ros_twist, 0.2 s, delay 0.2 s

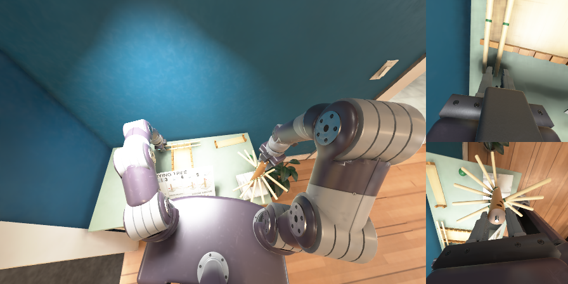R 327 -213 330, 1 -1 -100, -83 -56 0, 37. L 532 403 68, 21 5 -98, -94 -24 -22, 23. Base. Camera 14 7 933, 57 4 -82, 8 -100 0

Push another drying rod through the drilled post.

right_twist: {linear: {x: 0.002, y: 0.001, z: 0.000}, angular: {x: 0.00, y: 0.00, z: 0.00}}
right_gripper: {position: 0.027}
left_twist: {linear: {x: 0.016, y: 0.008, z: -0.080}, angular: {x: 0.00, y: 0.00, z: 0.00}}
left_gripper: {position: 0.023}
cmd_vel: {linear: {x: 0.000, y: 0.000}, angular: {z: 0.00}}
